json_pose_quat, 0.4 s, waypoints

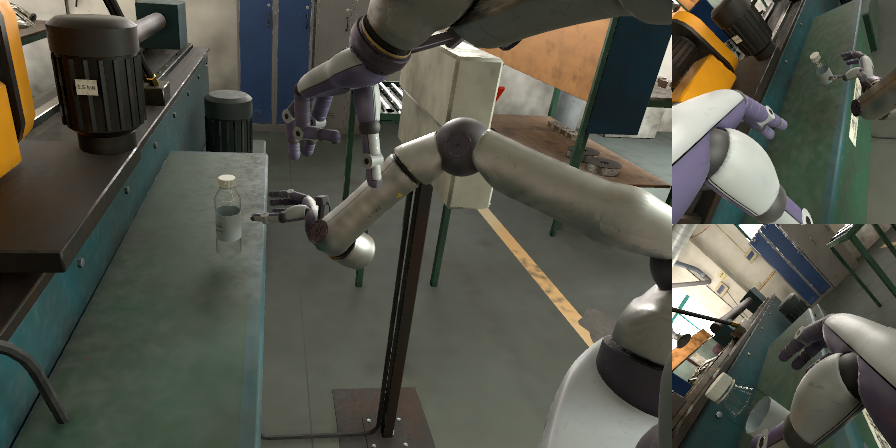R 792 -223 139, 95 28 -11, 28 -96 2, 86, tips 17 0 137, 27 102 138, 6 103 138, -16 103 134. L 457 74 409, 0 0 -100, -97 22 0, 106, tips 17 12 136, 28 -115 137, 5 -116 138, -11 -31 88. Camera 155 605 629, 43 -78 -45, -86 -51 7
{"right": {"position": [0.792, -0.223, 0.139], "rotation": [0.090, -0.736, -0.113, -0.662], "gripper": 0.086, "thumb": [0.017, 0.000, 0.137], "index": [0.027, 0.102, 0.138], "middle": [0.006, 0.103, 0.138], "ring": [-0.016, 0.103, 0.134]}, "left": {"position": [0.457, 0.074, 0.409], "rotation": [0.000, -0.623, 0.782, 0.000], "gripper": 0.106, "thumb": [0.017, 0.012, 0.136], "index": [0.028, -0.115, 0.137], "middle": [0.005, -0.116, 0.138], "ring": [-0.011, -0.031, 0.088]}}

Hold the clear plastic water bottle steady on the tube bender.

{"right": {"position": [0.793, -0.226, 0.116], "rotation": [0.077, -0.725, -0.084, -0.679], "index": [0.027, 0.102, 0.139], "middle": [0.005, 0.103, 0.138], "ring": [-0.017, 0.103, 0.134]}, "left": {"position": [0.458, 0.074, 0.409]}}
